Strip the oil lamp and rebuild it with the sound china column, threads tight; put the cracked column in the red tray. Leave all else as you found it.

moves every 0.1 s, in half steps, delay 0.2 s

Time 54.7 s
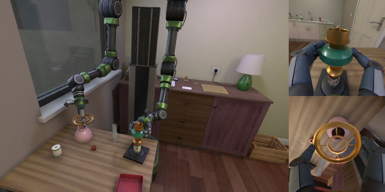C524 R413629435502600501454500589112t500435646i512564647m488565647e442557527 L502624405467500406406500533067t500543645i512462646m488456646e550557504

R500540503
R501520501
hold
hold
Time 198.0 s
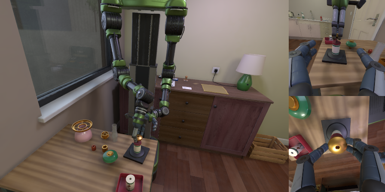C524 R502632404499600501535500593041t500471645i512529646m488530646e466568495 L513635434468500405405500532105t500562646i512439647m488439647e558575542

hold
hold
hold
R497498500
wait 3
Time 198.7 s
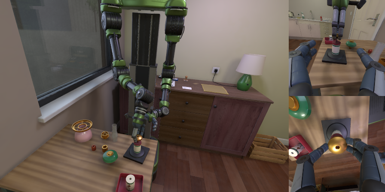C524 R502632404499600501536500593041t500471645i512529646m488530646e465568495 L513635434468500405405500532105t500562646i512439647m488439647e558575542

R500500500
hold
R497502500
R497506500
R499510501
R499510501
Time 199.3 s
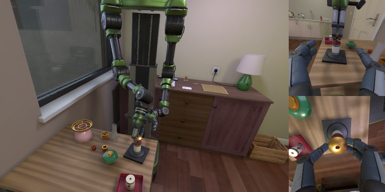C524 R502632404499600501536500593041t500471645i512529646m488530646e466568495 L513635434468500405405500532105t500562646i512439647m488439647e558575542

R499510501
R499498501
hold
hold
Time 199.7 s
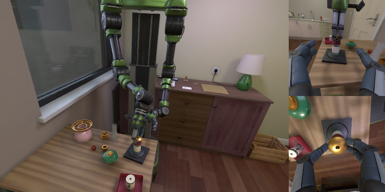C524 R502634404499600501536500593041t500471645i512529646m488530646e466568494 L513635435468500405405500532105t500562646i512439647m488439647e558575542

hold
hold
R499496501
R499494501
R499490501
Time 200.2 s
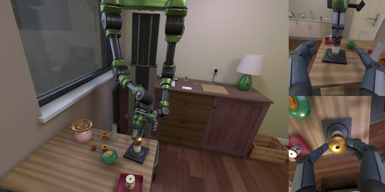C524 R502634404499600501536500593041t500471645i512529646m488530646e466568494 L513635434468500405405500532105t500562646i512439647m488439647e558575542

R499488501
hold
hold
hold
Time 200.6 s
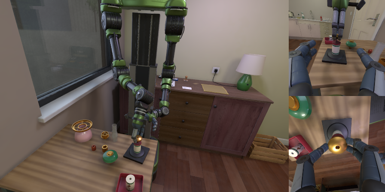C524 R502632404499600501536500593041t500471645i512529646m488530646e466568494 L513635434468500405405500532105t500562646i512439647m488439647e558575542

R500498503501500499500
R499500501
R499502501501500499500
R499504501
R500506503
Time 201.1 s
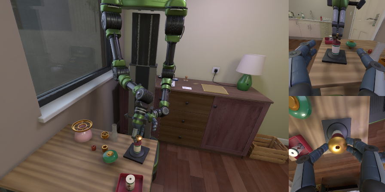C524 R502632404500600501536499593041t500471645i512529646m488530646e466568494 L513635434468500405405500532105t500562646i512439647m488439647e558575542

R500508503
R500510503
R499510501
R499496501
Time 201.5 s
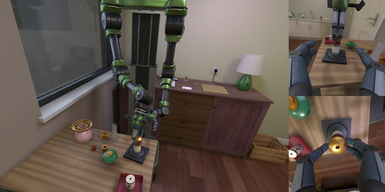C524 R502634404500600502536498593041t500471645i512529646m488530646e466568494 L513635434468500405405500532105t500562646i512439647m488439647e558575542

hold
hold
hold
hold
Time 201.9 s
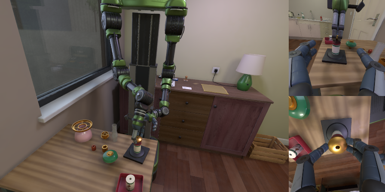C524 R502634404500600502536498593041t500471645i512529646m488530646e466568494 L513635434468500405405500532105t500562646i512439647m488439647e558575542

hold
R499492501
R499488501
hold
hold
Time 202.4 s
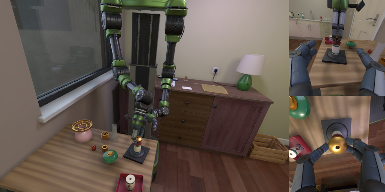C524 R502633404500600502536498593041t500471645i512529646m488530646e466568494 L513635434468500405405500532105t500562646i512439647m488439647e558575542

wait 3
R500500503
R499504501
R499508501
R499510501
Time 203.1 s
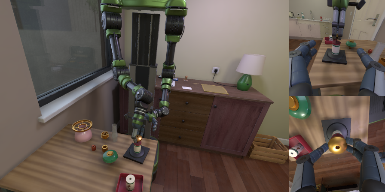C524 R502633404500600502536498593041t500471645i512529646m488530646e466568494 L513635434468500405405500532105t500562646i512439647m488439647e558575542

R500510503
R499498501
hold
hold
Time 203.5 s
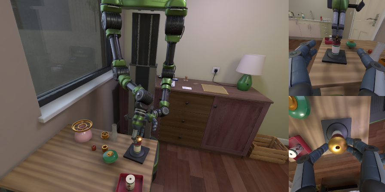C524 R502634404500600502536498593041t500471645i512529646m488530646e466568494 L513635435468500405405500532105t500562646i512439647m488439647e558575542

hold
hold
hold
R499492501
R499488501
